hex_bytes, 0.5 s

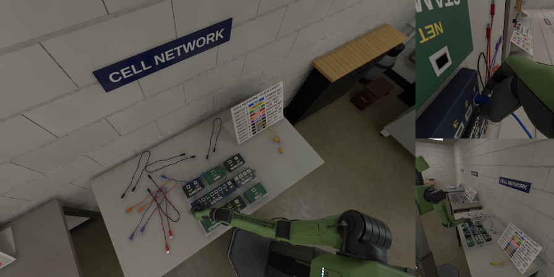R -44 1206 128, -43 59 69, -83 6 -56, 9, tips 15 30 124, 15 65 125, 7 43 70, -10 40 63. Base. Camera 2116, 2 91 42, 100 -2 0

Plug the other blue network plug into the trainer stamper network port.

7EF801797800800800E7B8008008008008008007F880481A80080180F800800800
